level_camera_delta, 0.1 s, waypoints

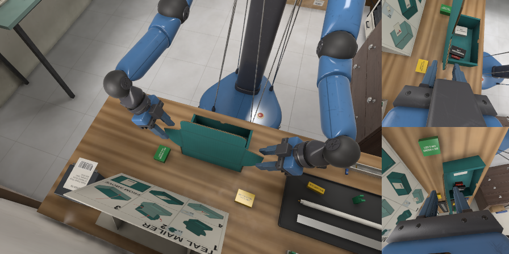R -115 698 377, 48 86 -16, 34 -1 94, 40. L 184 707 271, -60 77 23, 34 -1 94, 40. Base. Camera 1680, -5 88 48, 100 5 0

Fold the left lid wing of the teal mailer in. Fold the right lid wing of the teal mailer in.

R504508498499500502500 L494508502500500500500 B499500500
